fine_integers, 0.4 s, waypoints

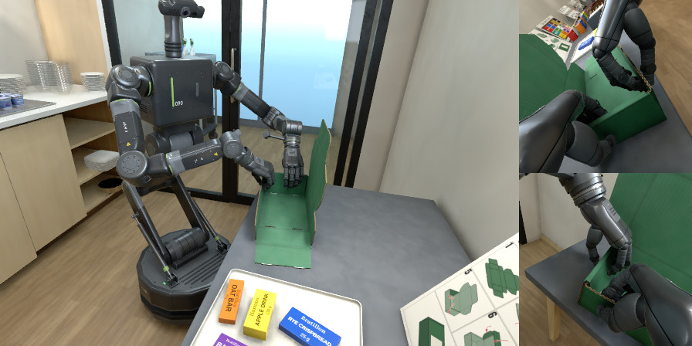R 452 49 54, -16 27 -95, 73 68 7, 0, tips 16 42 123, 20 54 125, 5 53 124, -12 55 120, -27 56 109. L 503 135 41, 8 -9 -99, -65 75 -12, 17, tips 16 -36 121, 21 -67 125, 4 -69 125, -13 -70 121, -28 -69 109. Base. Camera 1058 -705 557, -57 69 -43, 75 66 5
45212,4857,5409,-11325,-26408,-2680,0,1580,4172,12264,1981,5428,12518,469,5347,12357,-1179,5468,12020,-2703,5623,10904,50338,13505,4058,-10777,28993,-1672,1703,1635,-3596,12124,2119,-6696,12535,390,-6903,12525,-1274,-7030,12129,-2757,-6886,10940,0,0,0

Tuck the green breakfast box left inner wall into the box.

45259,4829,5299,-11329,-26413,-2634,0,1809,6668,10967,1963,3545,11626,490,4982,12199,-1182,5548,12023,-2714,5701,10905,50133,13627,3852,-10650,28675,-2677,4,1638,-5502,11420,2058,-4906,11989,445,-5953,12212,-1242,-6817,12084,-2714,-6811,10923,-1,-9,-1
